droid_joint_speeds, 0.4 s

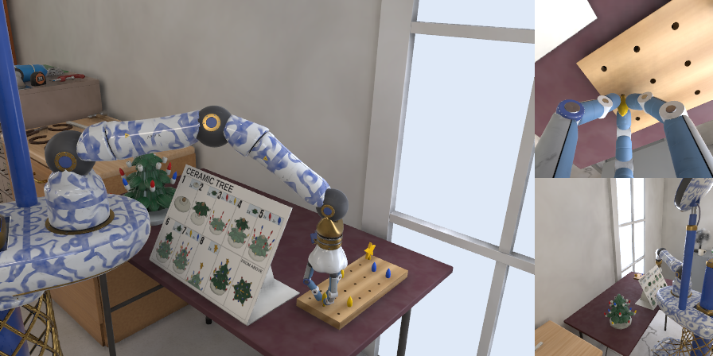R joints 17 74 -29 58 35 57 -9, 585 -299 789, 0 2 -100, 79 -61 -1, 9, tips 0 -13 146, 10 6 146, -11 6 146. Torso joints 572. Base. Camera 35 -1186 1514, 38 85 -37, 92 -40 1

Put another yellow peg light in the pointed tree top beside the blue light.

[-0.01, -0.10, -0.01, 0.05, -0.03, 0.05, 0.00, 1.00, 0.000, 0.000, 0.000, 0.000, 0.000, 0.000, 0.000, -0.001, 0.003, 0.000, 0.000, 0.000, 0.000]
